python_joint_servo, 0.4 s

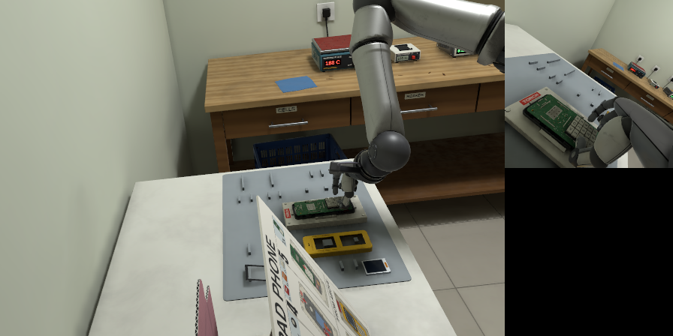R joints 118 46 26 131 61 85 12, 379 -268 855, 32 -7 -94, -18 -98 2, 19, tips 14 17 91, 14 59 92, 6 38 53, -8 36 47. Torso joints 779. Base. Camera 696 491 1418, -16 -85 -50, -97 24 -9
arm.servo_j([2.066, 0.800, 0.454, 2.279, 1.060, 1.483, 0.218])
arm.gripper.move(0.019)
arm.move_thumb(0.014, 0.017, 0.091)
arm.move_index(0.014, 0.059, 0.092)
arm.move_middle(0.006, 0.038, 0.053)
arm.move_ring(-0.008, 0.036, 0.047)
torso.move(0.779)
base.move(0.000, 0.000, 0.000)

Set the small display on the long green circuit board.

arm.servo_j([2.147, 0.831, 0.445, 2.348, 1.092, 1.521, 0.205])
arm.move_thumb(0.013, 0.017, 0.091)
arm.move_index(0.014, 0.062, 0.092)
arm.move_middle(0.005, 0.036, 0.059)
arm.move_ring(-0.008, 0.033, 0.054)
